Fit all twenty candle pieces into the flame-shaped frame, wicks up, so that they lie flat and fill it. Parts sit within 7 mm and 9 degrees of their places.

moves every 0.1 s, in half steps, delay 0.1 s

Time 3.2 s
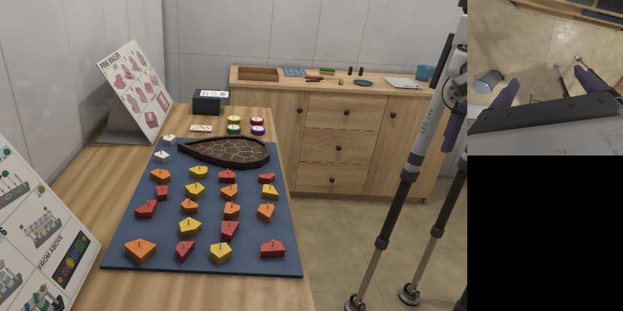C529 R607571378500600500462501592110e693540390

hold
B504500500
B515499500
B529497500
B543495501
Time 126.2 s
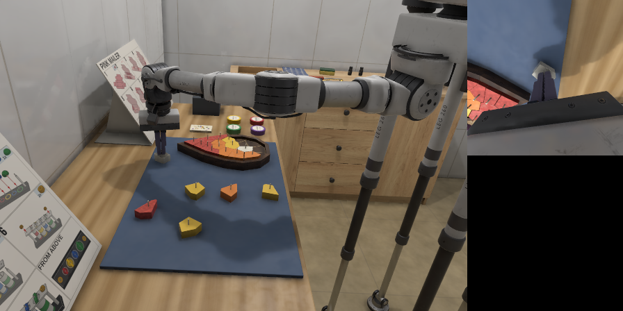C529 R451626481500600500403500477002e525559429

R506448502500506500500
R514438503500514500500
R530444507500530500500
R548458512500548500500
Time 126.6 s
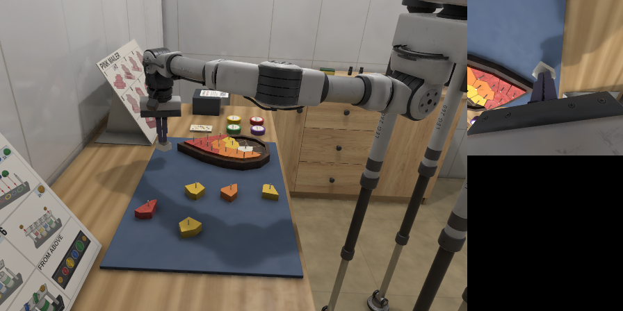C529 R453614482500600500401500484002e525554428

R569476519500570500500
R585490523500586500500
R591498525500592498500
R591500525500594498500
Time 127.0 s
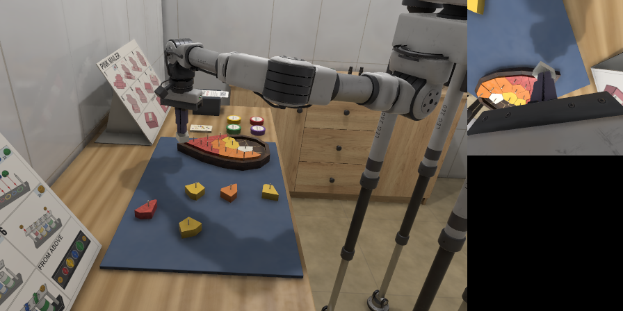C529 R469610486499600500408499538002e529550420

R591500525500594498500
R593500525500594498500
R593500527502594498500
R593500525502594500500
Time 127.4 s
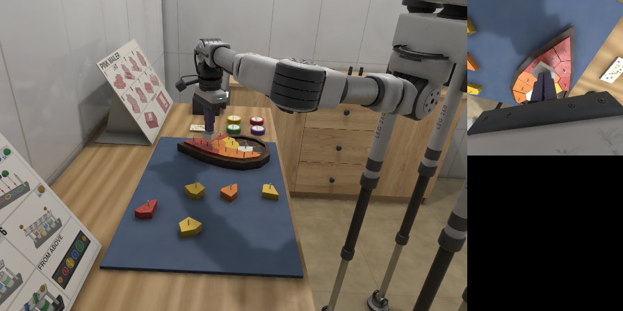C529 R489610492500600500454500589002e532550413

R591500525500594500500
R589500523500590500500
R577506521500576498500
R559510516500560498500
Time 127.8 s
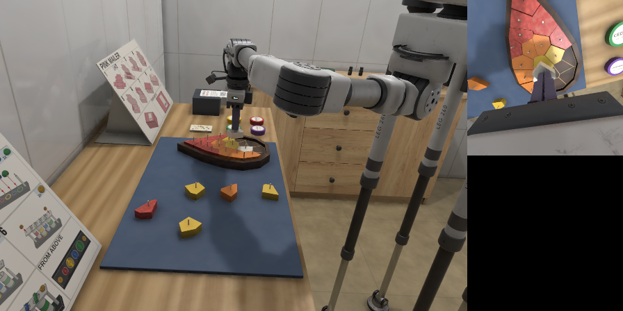C529 R508610497499600500520500598002e534551410

R536516511500540498500
R520522507500522500500
R510520504
R502516500500502500500
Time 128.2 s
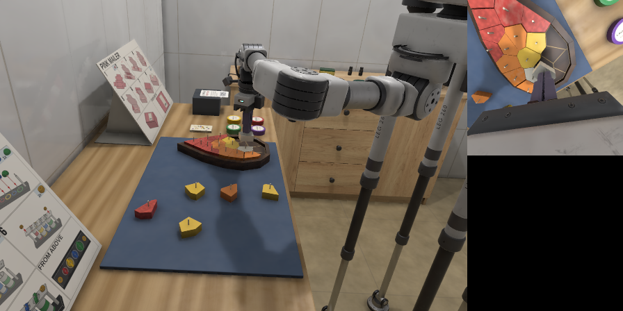C529 R515614499500600500545500589002e533553410

hold
R500504500
hold
hold
hold
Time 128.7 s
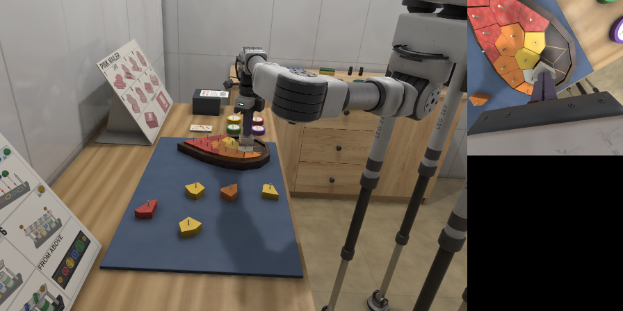C529 R515616499500600500545500589002e533554410

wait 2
R498502502
R496502502
R498504502
R500506500
R500512500
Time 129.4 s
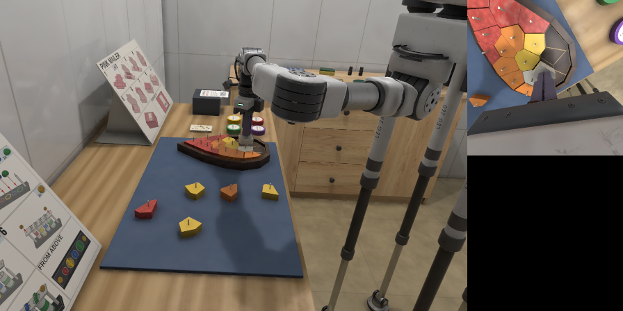C529 R515616499500600500545500589002e533555411

R500518500
R498524498
R498524496
R498516496
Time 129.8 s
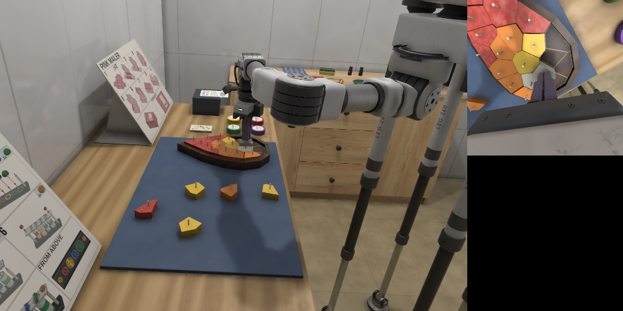C529 R515621499500600500545500589002e533556410

R498510498500502500511
hold
R500502500
hold
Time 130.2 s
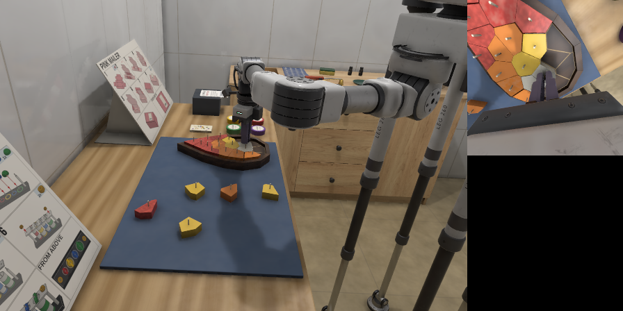C529 R514623498500600500546500589012e533558410

hold
hold
R500486500
R500472500
R496466494500498500500
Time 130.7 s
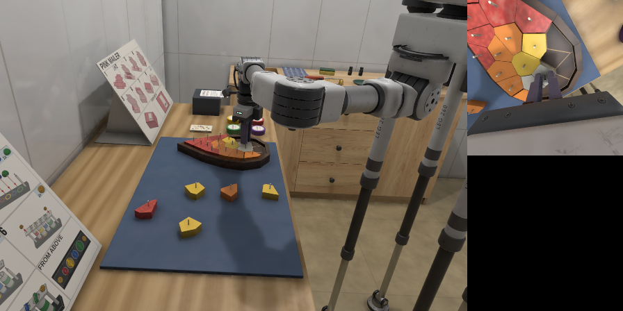C529 R514622498500600500546500589013e533557410

R487470484500494500507
R475480465500488500500
R462486445500484500500e525502461
R445494424500478500500
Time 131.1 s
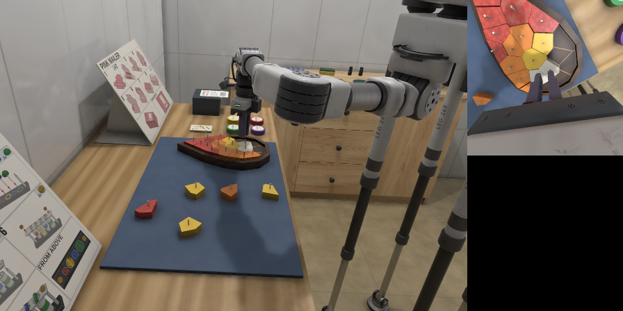C529 R512616495500600500542500591013e535554407

R432498406500472500500
R428500399500470500500
R428502399500470500500
R428502399500470500500
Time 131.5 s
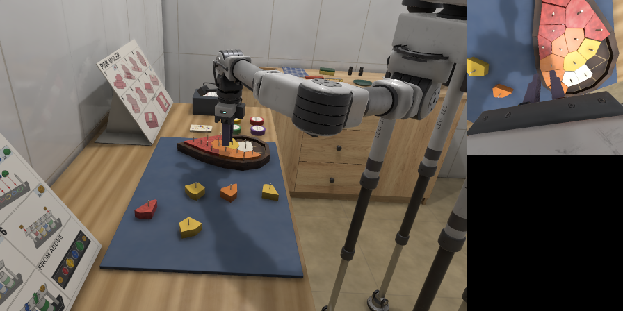C529 R498614476500600500523500597020e543555397

R426500399498468500500
R426500399498470500500
R426500399500470502500
R428502399500470502500
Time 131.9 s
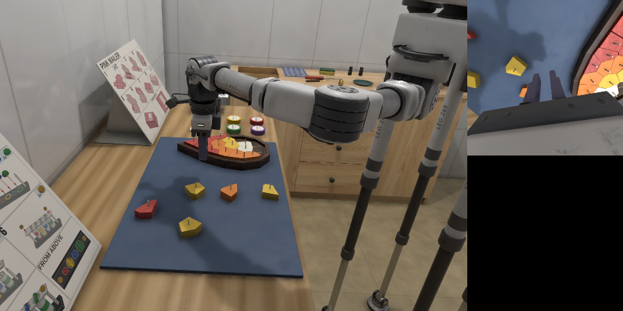C529 R482614454501600500501500600020e548556391

R428502399498468500500
R426506401498470500500
R428512403498470502500
R439518416500476502500
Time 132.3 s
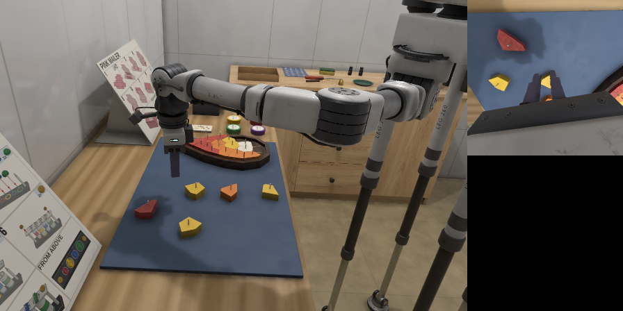C529 R467615432501600500478500597020e548557391

R454522436500482502500
R468524459498488502500
R481522479498492500500
R492514492
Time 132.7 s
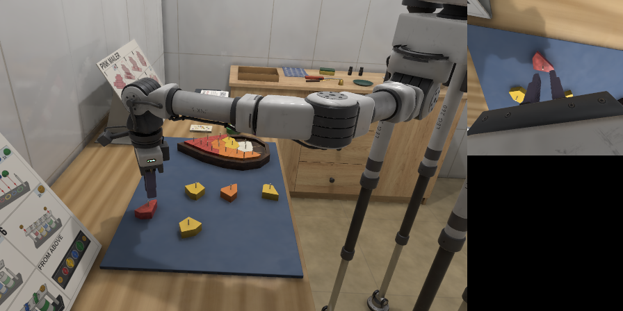C529 R457619417500600501464500593020e544560394

R498506498
R500502502
hold
hold
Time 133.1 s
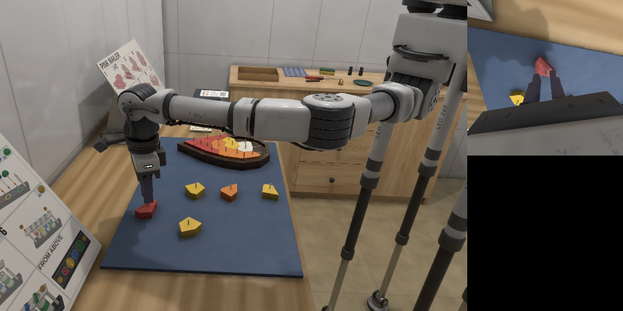C529 R456621416500600500462500593020e544561395

hold
R500512502
R502522502
R502524502
R500516500
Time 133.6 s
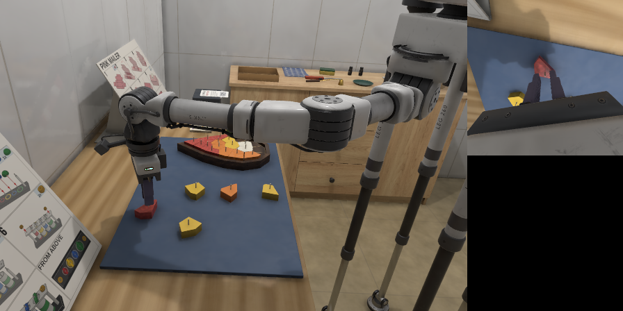C529 R456624416500600500462500593020e544562395

R500508500
hold
R500502500500500500480
hold
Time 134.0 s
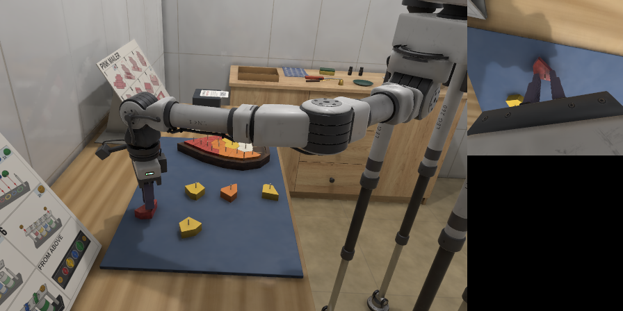C529 R456626416500600500462500593020e544563395

R500500500
hold
hold
hold
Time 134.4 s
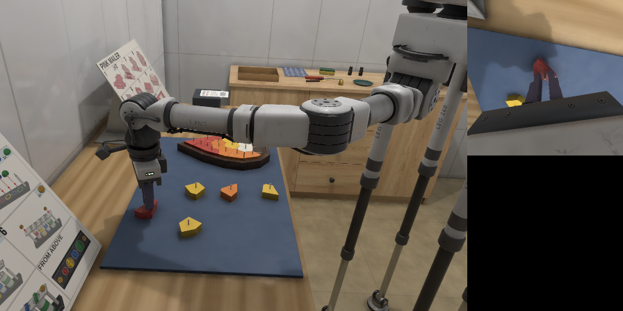C529 R456626416500600500462500593007e544563395

hold
hold
R500484500
R500466500
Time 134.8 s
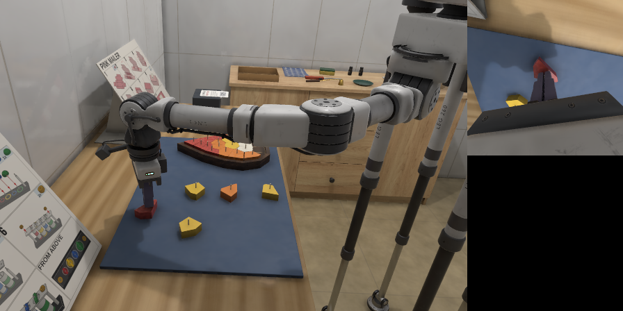C529 R456626416500600500462500593002e544563395

R502448506500502500500
R509440518500504500500
R519444535500508500500
R530458553500512500500
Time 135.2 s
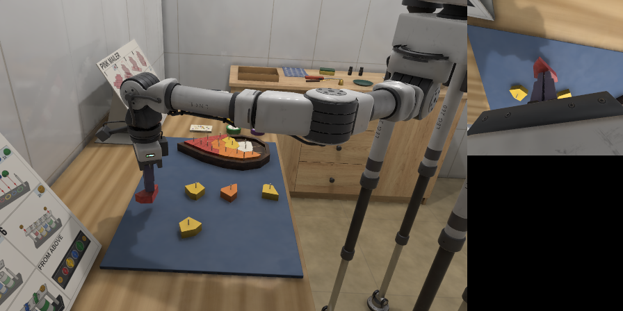C529 R457615419500600500464500593002e544558395

R543476578500518500500
R554488598500524500500
R558496604500526500500
R558500604502524498500
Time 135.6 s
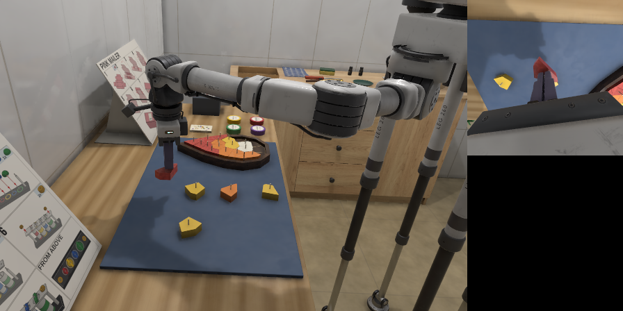C529 R467610437499600499478501598002e546554393

R558500606502524498500
R558500606502524498500
R558500606500524500500
R558500604500526500500
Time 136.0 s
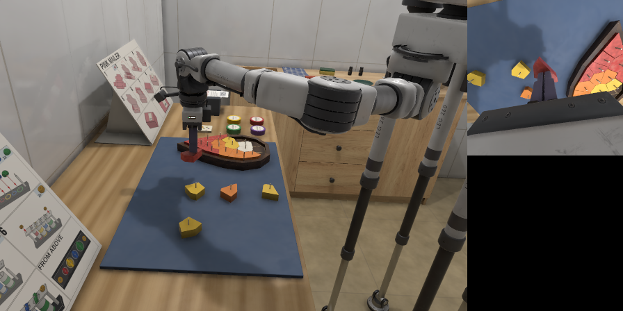C529 R479610459500600500496500600002e544553395

R558498606502526500500e469506537
R558500604502524498500
R558500604500524498500
R558500604500524500500
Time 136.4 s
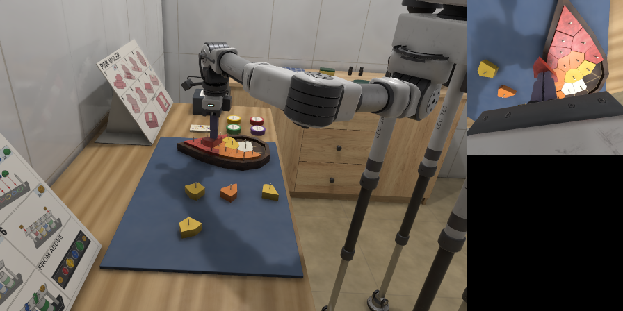C529 R492610482500600500515500599002e538553403

R558500604500524500500
R556500600502524500500
R547504586502522500500
R537510567500516500500
